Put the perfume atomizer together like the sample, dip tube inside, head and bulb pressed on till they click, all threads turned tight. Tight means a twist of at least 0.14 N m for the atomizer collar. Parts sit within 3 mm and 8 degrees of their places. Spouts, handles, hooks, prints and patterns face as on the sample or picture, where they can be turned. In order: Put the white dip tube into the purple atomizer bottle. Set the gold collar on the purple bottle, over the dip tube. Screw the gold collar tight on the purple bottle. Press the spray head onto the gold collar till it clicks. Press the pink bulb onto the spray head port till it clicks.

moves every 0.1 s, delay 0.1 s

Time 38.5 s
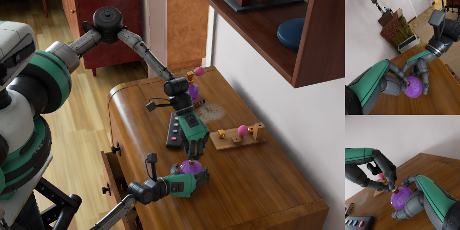C539 R518743485525538589596500474082t515498625i524596626m506596625r490540566l479539559e419739393 L518730487503600492449508585000t516462624i523452624m506445625r490457556l478458551e449662570

Lt500502500i500498500m500499500
Lt500503500i500497500m500498500
Lt500503500i500497500m500498500
Lt499508500i502487501m500492500r500501502l500501501
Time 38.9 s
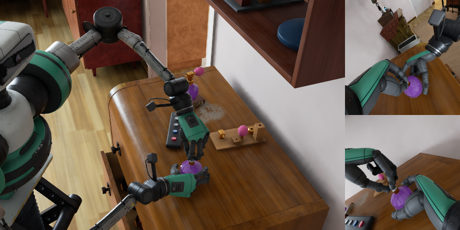C539 R518743485525538589596500474082t515498625i524596626m506596625r490540566l479539559e419739393 L518730487503600492449508585003t516464624i523450624m506443625r490457556l478458551e449662570

Lt499509500i502481501m500488499r500501504l501502505
Li501480501m501489500l500501503
Li499492501m501496500r500502506l501502505
Li499500501r500501505l500501504
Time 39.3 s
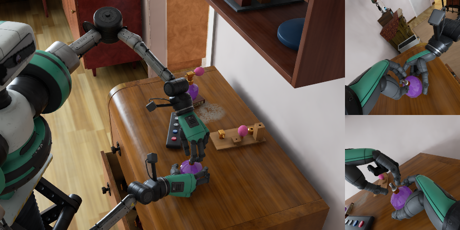C539 R518743485525538589596500474082t515498625i524596626m506596625r490540566l479539559e419739393 L518730487503600492449508585027t515473624i525430625m506431625r490458560l478459555e449662570

Lm500502500r500501505
L500497500r500500502l500500502
L500491500i500501500r500500502
L500484499
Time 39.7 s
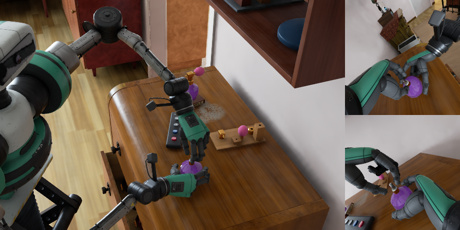C539 R518743485525538589596500474082t515498625i524596626m506596625r490540566l479539559e419739393 L518729487503600492449508585026t515474624i524432626m506432625r490460565l478461559e449662570

L499481499
L499484500
L500492500
hold
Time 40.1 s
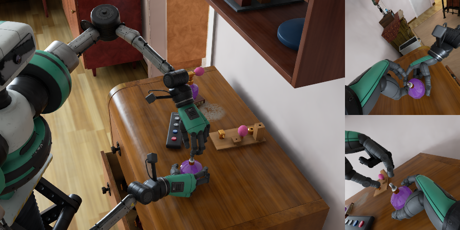C539 R518743485525538589596500474082t515498625i524596626m506596625r490540566l479539559e419739393 L518722487503600492449509585026t515474624i524432626m506433625r490459566l478461559e448660571

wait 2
Lt500501500i500499500
Lt500508502i499490502m499508495
Lt500521502i497476502m499518480
Lt500532500i496469499m499521464
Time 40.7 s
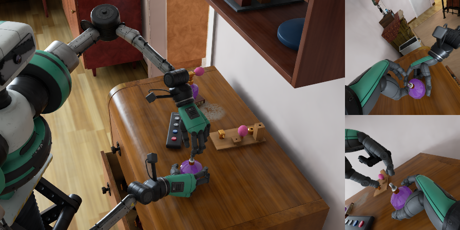C539 R518743485525538589596500474082t515498625i524596626m506596625r490540566l479539559e419739393 L518722487503600492449508585031t515478625i524426627m506437622r490459566l478461559e448660571

Lt500530497i493473496m500513461
Lm501506471
Lt500509498i496493498m501503489
Lm501501494
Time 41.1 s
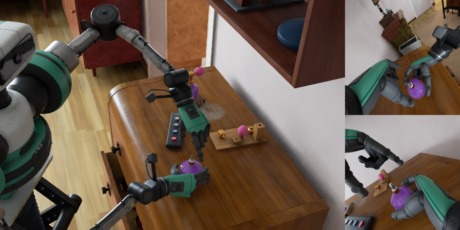C539 R518743485525538589596500474082t515498625i524596626m506596625r490540566l479539559e419739393 L518722487503600492449508585069t515510623i517395624m506456578r490459566l478461559e448660571

Li499500500m500500497
hold
L501501501
L503499506500498500500
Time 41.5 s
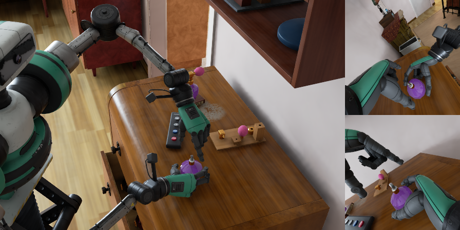C539 R518743485525538589596500474082t515498625i524596626m506596625r490540566l479539559e419739393 L518722487503600492449508585072t515512623i515394624m506456574r490459566l478461559e448660571

L507496513501496499500
L512492521501494498500
L516489529501491497500
L519487538502489496500
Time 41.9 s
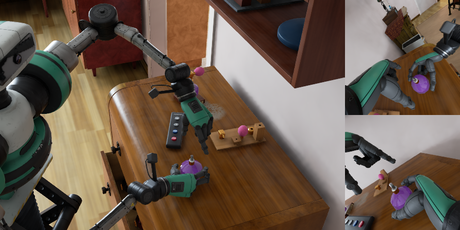C539 R518743485525538589596500474082t515498625i524596626m506596625r490540566l479539559e419739393 L522719494505600493443509582072t515512623i515394624m506456574r490459566l478461559e446660572

L519486545502487496500e482500512
L520484551501485496500e480502513
L519483556500484496500e478505514
L517483561500482497500e480509513
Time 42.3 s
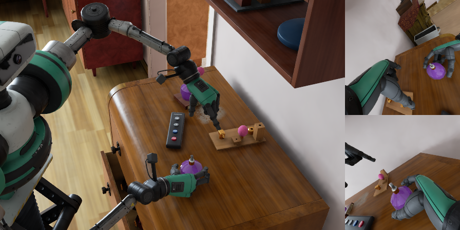C539 R518743485525538589596500474082t515498625i524596626m506596625r490540566l479539559e419739393 L530712514512599496428511569072t515512623i515394624m506456574r490459566l478461559e438662578

L515485563499481497500e479513513
L512489564497480498500e480517512
L509494563496480499500e484522510
L507499559495480500500e486525507
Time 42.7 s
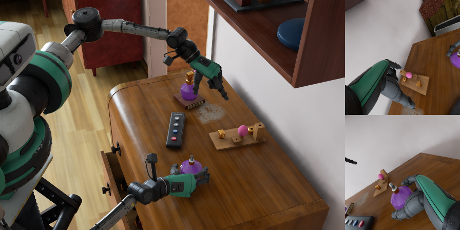C539 R518743485525538589596500474082t515498625i524596626m506596625r490540566l479539559e419739393 L536706541517599497413516546072t515512623i515394624m506456574r490459566l478461559e429668583

L506505553494480501500
L506510545492481501500e495529502
Re503498498 L506515537492483502500e500531499
L508518526491485503500e505531496
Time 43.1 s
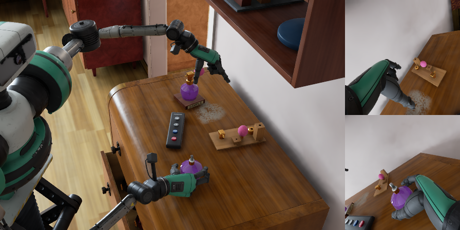C539 R517743485525538589596500474082t515498625i524596626m506596625r490540566l479539559e420739393 L538709562517598491403519517072t515512623i515394624m506456574r490459566l478461559e425680586

L512516514491486503500e512527492
L512522504492488505500e517526489
L516517494493490504500e521521487
L518513486494492504500e524519484
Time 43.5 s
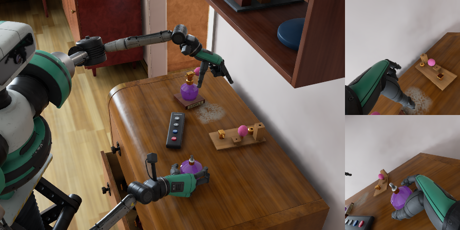C539 R518743485525538589596499473082t515498625i524596626m506596625r490540566l479539559e420739392 L543716567514597481401514496072t515512623i515395624m506456574r490459566l478461559e429694583

L520509479495494503500e526516482
L520505475496496503500e527510481
L520501472497496503500e526505481
L519497471498497502500
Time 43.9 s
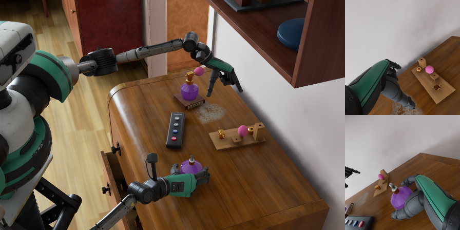C539 R518743485525538589596500473082t515498625i524596626m506596625r490540566l479539559e420739392 L551720558511596474401508487072t515512623i515395624m506456574r490459566l478461559e440701575

L518493471499498501500
L516491473499498501500
L513490475e519494485
L511491478501499500500e516492488
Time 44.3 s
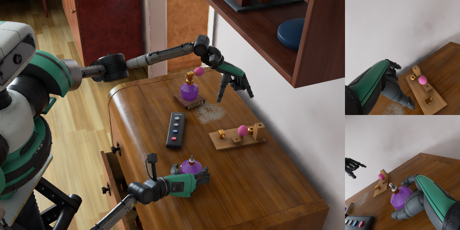C539 R518743485525538589596500473082t515498625i524596626m506596625r490540566l479539559e420739392 L559717547509596472401505484072t515512623i515395624m506456574r490459566l478461559e450702567

L508492483
L506493487
L504495492
hold
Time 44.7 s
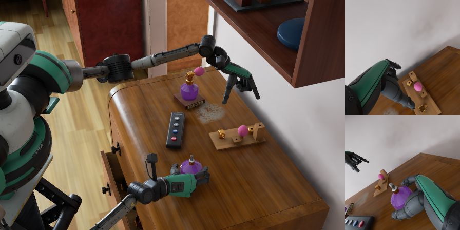C539 R518743485525538589596500474082t515498625i524596626m506596625r490540566l479539559e420739392 L562713540509596473402505483072t515512623i515395624m506456574r490459566l478461559e455701563

hold
L499501500
hold
L500501500
L503506501t500495501i500505501
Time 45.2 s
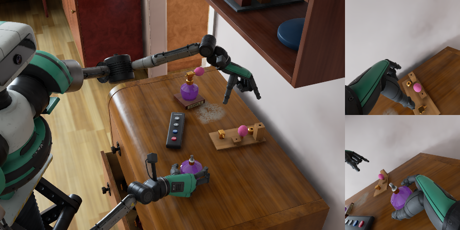C539 R518743485525538589596500474082t515498625i524596626m506596625r490540566l479539559e420739392 L562713539509596473402505483072t515512623i515395624m506456574r490459566l478461559e456700562

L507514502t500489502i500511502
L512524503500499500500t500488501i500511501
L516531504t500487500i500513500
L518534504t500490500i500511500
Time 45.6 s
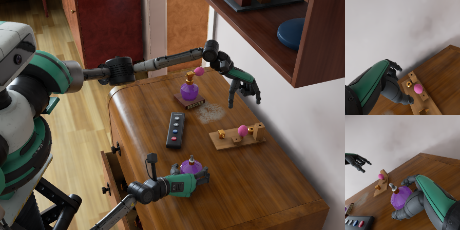C539 R518743485525538589596499474082t515498625i524596626m506596625r490540566l479539559e420739392 L566719541509596473402505482054t515501625i515406626m506456574r490459566l478461559e457702560

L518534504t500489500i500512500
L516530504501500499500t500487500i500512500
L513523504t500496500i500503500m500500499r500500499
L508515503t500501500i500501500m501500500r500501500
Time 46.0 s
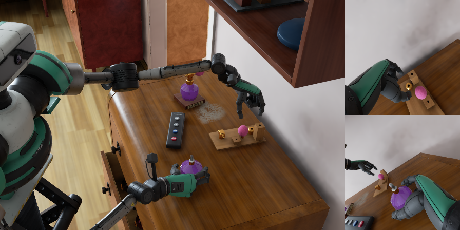C539 R518743485525538589596500473082t515498625i524596626m506596625r490540566l479539559e420739392 L573733542509596474402505483033t515487625i515421625m506456574r490459566l478461559e461704554

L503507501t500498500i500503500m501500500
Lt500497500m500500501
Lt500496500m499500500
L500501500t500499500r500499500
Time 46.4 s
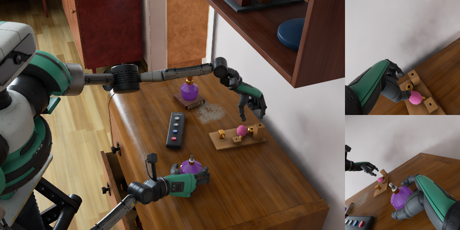C539 R518743485525538589596500474082t515498625i524596626m506596625r490540566l479539559e420739392 L574735543510596474402505482030t515485625i515424625m507456574r490460566l478461559e462704552

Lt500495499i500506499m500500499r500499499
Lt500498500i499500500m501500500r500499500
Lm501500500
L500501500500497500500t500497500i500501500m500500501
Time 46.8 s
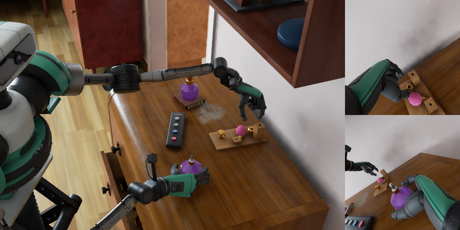C539 R518743485525538589596500474082t515498625i524596626m506596625r490540566l479539559e420739392 L574735543510596474402505482026t515482624i515426625m507456574r490459566l478461559e462704552

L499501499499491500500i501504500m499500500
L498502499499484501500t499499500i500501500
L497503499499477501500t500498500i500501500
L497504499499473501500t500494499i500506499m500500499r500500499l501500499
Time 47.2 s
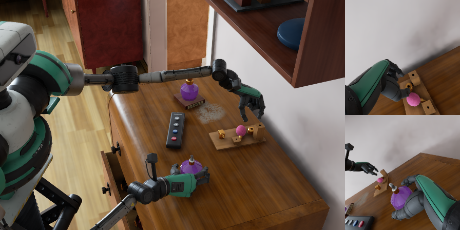C539 R518743485525538589596500474082t515498625i524596626m506596625r490540566l479539559e420739392 L574736543513596475406504466023t515480624i515428625m506457574r490459566l478461559e461705553

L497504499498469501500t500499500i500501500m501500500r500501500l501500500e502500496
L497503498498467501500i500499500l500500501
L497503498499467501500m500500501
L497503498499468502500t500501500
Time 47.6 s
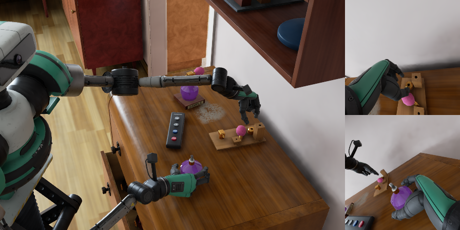C539 R518743485525538589596499474082t515498625i524596626m506596625r490540566l479539559e420739392 L573737543522596482431502428021t515478624i515429625m507457574r490460566l479461559e461706551

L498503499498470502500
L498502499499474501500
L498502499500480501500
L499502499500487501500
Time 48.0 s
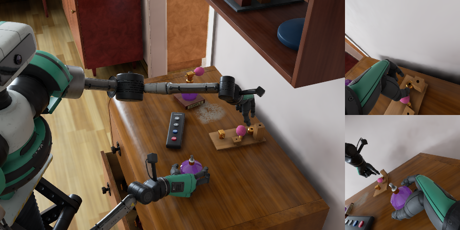C539 R518743485525538589596500474082t515498625i524596626m506596625r490540566l479539559e420739392 L572738543526596491465500406021t515479624i515428625m506457574r490460566l478461560e467705541

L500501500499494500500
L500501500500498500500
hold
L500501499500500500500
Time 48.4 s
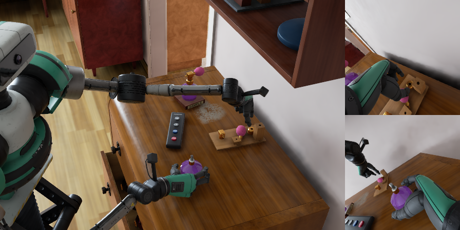C539 R518743485525538589596500474082t515498625i524596626m506596625r490540566l479539559e420739392 L572738543527596493473500404021t515479624i515428625m506457574r490460566l478461560e469704538

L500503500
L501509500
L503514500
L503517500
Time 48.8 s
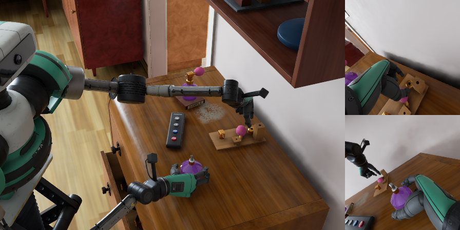C539 R518743485525538589596500474082t515498625i524596626m506596625r490540566l479539559e420739392 L572740542527596492473500404021t515479624i515428625m506457574r490460566l478461560e469704537

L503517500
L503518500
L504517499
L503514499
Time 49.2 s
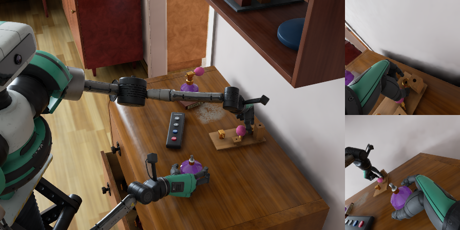C539 R518743485525538589596500474082t515498625i524596626m506596625r490540566l479539559e420739392 L574747543526596493473500404021t515479624i515428625m506457574r490460566l478461560e469705535

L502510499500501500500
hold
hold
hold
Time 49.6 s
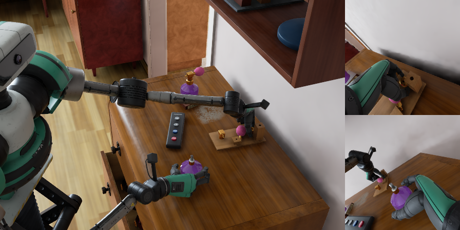C539 R518743485525538589596500474082t515498625i524596626m506596625r490540566l479539559e420739392 L574750542526596492472500404021t515479624i515428625m506457574r490460566l478461560e469705533

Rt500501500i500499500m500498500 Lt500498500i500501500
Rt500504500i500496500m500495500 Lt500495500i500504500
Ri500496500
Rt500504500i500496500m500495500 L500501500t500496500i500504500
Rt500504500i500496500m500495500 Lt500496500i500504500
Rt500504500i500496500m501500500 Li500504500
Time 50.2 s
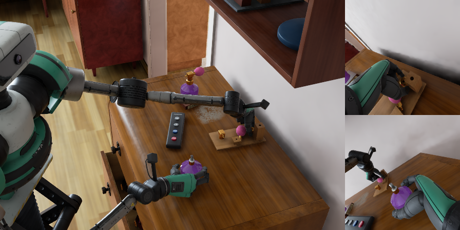C539 R518743485525538589596500474074t515502625i523592625m506592625r490540566l479539559e420739392 L574750542526596492472500404015t515474624i516431625m506457574r490460566l478461560e469705533

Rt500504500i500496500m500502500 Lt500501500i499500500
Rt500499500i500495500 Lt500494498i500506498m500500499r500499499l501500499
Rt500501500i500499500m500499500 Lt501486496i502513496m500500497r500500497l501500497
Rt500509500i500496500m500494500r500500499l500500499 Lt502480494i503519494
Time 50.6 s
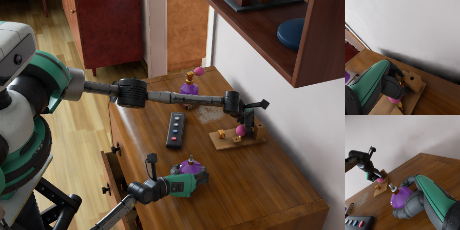C539 R518743485525538589596500474070t515505625i524588625m506592625r490540566l479539559e420739392 L574750542526596492472500404013t515473624i515433625m506457574r490460566l479461560e469705533

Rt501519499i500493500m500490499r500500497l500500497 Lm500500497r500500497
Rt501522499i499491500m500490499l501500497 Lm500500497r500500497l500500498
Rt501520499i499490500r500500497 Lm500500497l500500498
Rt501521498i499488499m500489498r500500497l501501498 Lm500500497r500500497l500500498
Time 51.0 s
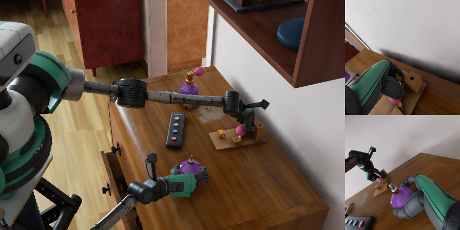C539 R518743485525538589596500474066t515507625i524587625m506589625r490540563l479539557e420739392 L574750542526596492472500404011t515471624i516435625m506456570r491460562l479461557e469705533

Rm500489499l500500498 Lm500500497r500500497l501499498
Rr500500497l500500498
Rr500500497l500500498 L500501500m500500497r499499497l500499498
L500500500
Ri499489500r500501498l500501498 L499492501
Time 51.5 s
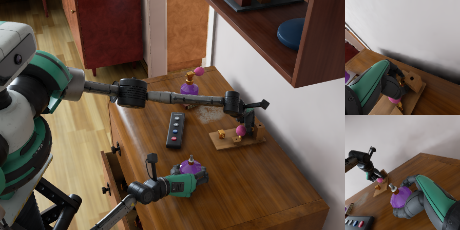C539 R518743485525538589596500474066t515507624i524586625m506588625r491540559l479540554e420739392 L574750542526596492472500404011t515471624i516435625m506456565r490460558l479459553e469705533

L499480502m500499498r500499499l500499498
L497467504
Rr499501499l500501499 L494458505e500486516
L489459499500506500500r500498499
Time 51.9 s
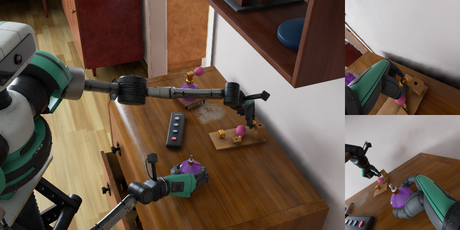C539 R518743485525538589596500474066t515507624i523587625m506588625r491541558l479541552e420739392 L574740543527596492472500404011t515471624i516435625m506455563r490459557l478458551e469704535

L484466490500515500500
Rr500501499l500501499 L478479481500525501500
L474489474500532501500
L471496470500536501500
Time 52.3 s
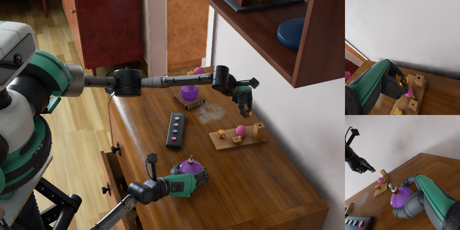C539 R518743485525538589596500474066t515507624i523587625m506588625r490542556l478542551e420739392 L566727538524596486449500414011t515471624i516435625m506455563r490457556l478458551e465705547

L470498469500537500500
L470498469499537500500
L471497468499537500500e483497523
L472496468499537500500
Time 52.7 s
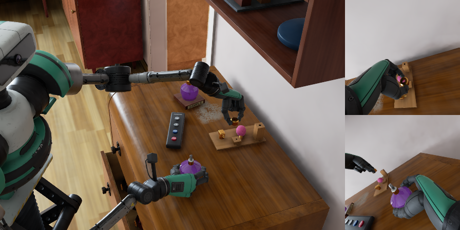C539 R518743485525538589596500474066t515507624i523587625m506588625r490542556l478542551e420739392 L554725525514596476413500452011t515471624i516435625m506455563r490457556l478458551e454709559

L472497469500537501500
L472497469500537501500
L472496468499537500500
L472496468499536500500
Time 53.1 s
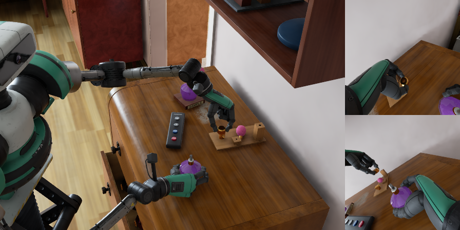C539 R518743485525538589596500474066t515507624i523587625m506588625r490542556l478542551e420739392 L542723511499596473400500503011t515471624i516435625m506455563r490457556l478458551e449708565

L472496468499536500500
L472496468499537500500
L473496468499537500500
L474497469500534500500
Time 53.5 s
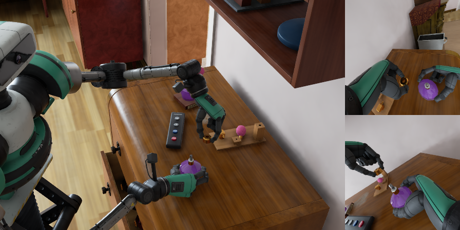C539 R518743485525538589596500474066t515507624i523587625m506588625r490542556l478542551e420739392 L529720498486596477415500553011t515471624i516435625m506455563r490457556l478458551e450708564

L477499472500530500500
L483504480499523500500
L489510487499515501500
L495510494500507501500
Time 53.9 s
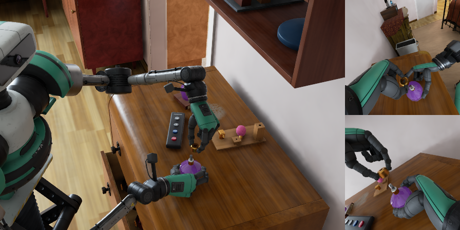C539 R518743485525538589596500474066t515507624i523587625m506588625r490542556l478542551e420739392 L521721488478596484442500582011t515471624i516435625m506455563r490457556l478458551e455710558

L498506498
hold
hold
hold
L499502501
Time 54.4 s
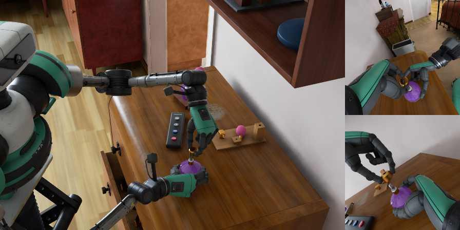C539 R518743485525538589596500474066t515507624i523587625m506588625r490542556l478542551e420739392 L520723487477596485445500584011t515471624i516435625m506455563r490457556l478458551e455711557

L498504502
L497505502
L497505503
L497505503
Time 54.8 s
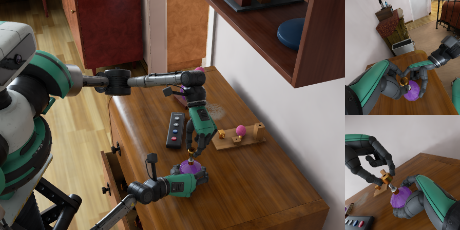C539 R518743485525538589596500474066t515507624i523587625m506588625r490542556l478542551e420739392 L519724487477596485445500584011t515471624i516435625m506455563r490457556l478458551e454711557

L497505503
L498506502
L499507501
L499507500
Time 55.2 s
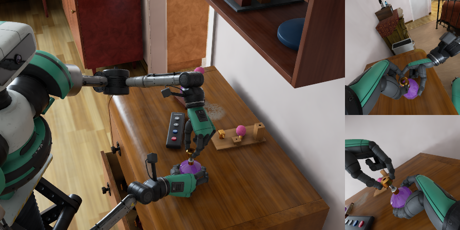C539 R518743485525538589596500474066t515507624i523587625m506588625r490542556l478542551e420739392 L518726489477596485445500584011t515471624i516435625m506455563r490457556l478458551e453712559

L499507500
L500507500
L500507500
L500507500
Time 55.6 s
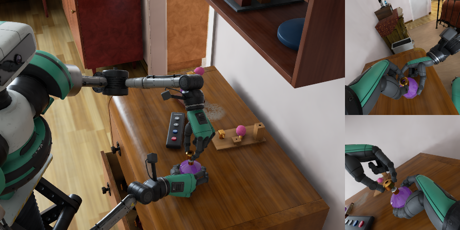C539 R518743485525538589596500474066t515507624i523587625m506588625r490542556l478542551e420739392 L518728489477596485445500584011t515471624i516435625m506455563r490457556l478458551e452713559

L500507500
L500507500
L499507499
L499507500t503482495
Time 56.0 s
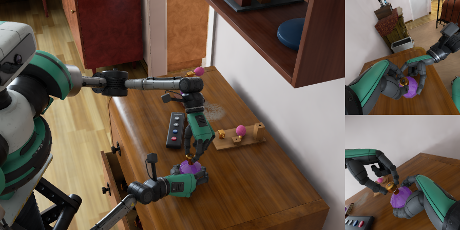C539 R518743485525538589596500474066t515507624i523587625m506588625r490542556l478542551e420739392 L518731489477596485445500584011t515471624i516435625m506455563r490457556l478458551e451714559

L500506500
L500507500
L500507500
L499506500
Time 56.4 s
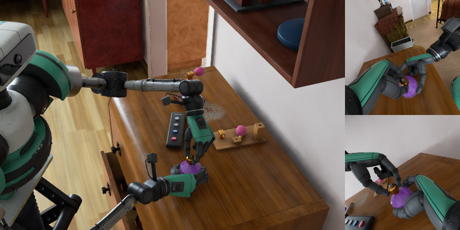C539 R518743485525538589596500474066t515506624i523586625m506588625r490542556l478542551e420739392 L518733488477596485445500584011t515471624i516434625m506455563r490457556l478458551e451714559

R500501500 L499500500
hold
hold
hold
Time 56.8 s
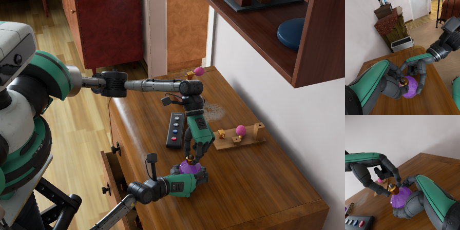C539 R518743486525538589596500474066t515506624i523586625m506588625r490542556l478542551e420739392 L518733489477596485445500584011t515471624i516434625m506455563r490457556l478458551e451714559

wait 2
Lt502489497i501511497
Lt500498500i500502500
Lt500501500i500499500
Lt500502500i500499500
Lt500502500i500499500
Lt500502500i500498500
Lt500508500i500492500m500501503r500502502l500501502
Lt500509500i500490500m500500506r500501504l500501503
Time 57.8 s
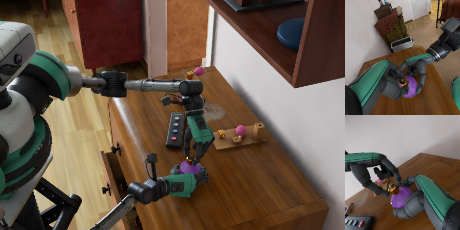C539 R518743485525538589596500474066t515506624i523586625m506588625r490542556l478542551e420739392 L518733488477596485445500584015t515473624i515431625m506455563r490457556l478458551e451714559

Li500494500m500500506r500503505l501503504
Lm500500506r500501506l501501505
Li500501500m500501505
Lm500501504r500500504l500500503
